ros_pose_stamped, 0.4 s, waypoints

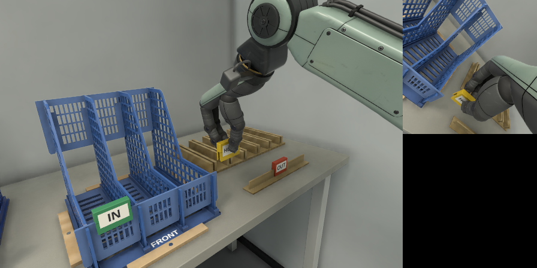R 487 51 151, 6 -20 -98, 100 9 4, 8, tips 19 41 148, 30 68 151, 8 68 149, -13 52 68. Camera 134 346 325, 80 -52 -31, -56 -83 -5
pose: {position: {x: 0.4868, y: 0.0513, z: 0.1509}, orientation: {x: 0.673, y: 0.731, z: -0.055, w: 0.092}}
gripper: {position: 0.0078}
thumb: {thumb_x: 0.0191, thumb_y: 0.0412, thumb_z: 0.1482}
index: {index_x: 0.0304, index_y: 0.0679, index_z: 0.1505}
middle: {middle_x: 0.0077, middle_y: 0.0682, middle_z: 0.1495}
ring: {ring_x: -0.0134, ring_y: 0.0519, ring_z: 0.0678}

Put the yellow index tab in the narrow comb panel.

pose: {position: {x: 0.4794, y: 0.1748, z: 0.1513}, orientation: {x: 0.679, y: 0.728, z: -0.051, w: 0.084}}
gripper: {position: 0.0000}
thumb: {thumb_x: 0.0207, thumb_y: 0.0510, thumb_z: 0.1457}
index: {index_x: 0.0298, index_y: 0.0625, index_z: 0.1486}
middle: {middle_x: 0.0079, middle_y: 0.0649, middle_z: 0.1482}
ring: {ring_x: -0.0133, ring_y: 0.0520, ring_z: 0.0679}
